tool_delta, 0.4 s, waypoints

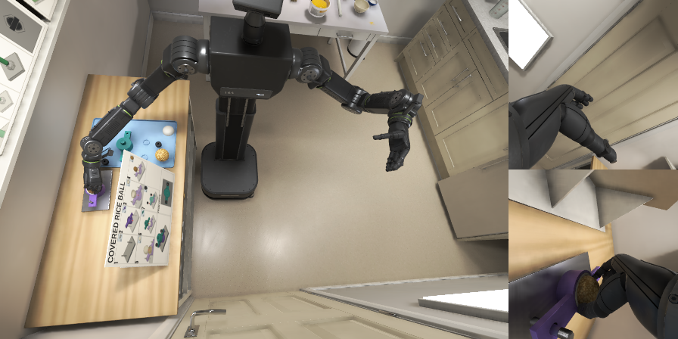R -543 1102 326, -48 84 -25, 46 0 -89, 30, tips 12 10 105, 12 67 105, 5 37 59, -8 35 52, -18 33 48. L 466 558 306, -85 2 -52, -51 -20 83, 81, tips 13 10 103, 18 -89 104, 3 -89 105, -11 -90 102, -24 -88 86. Base. Camera 1161, 14 92 38, 99 -15 0

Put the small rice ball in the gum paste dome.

R501500501500500499501t499500500i500501500m500500500r500500500l500500500 L500500500500500500500 B500500500
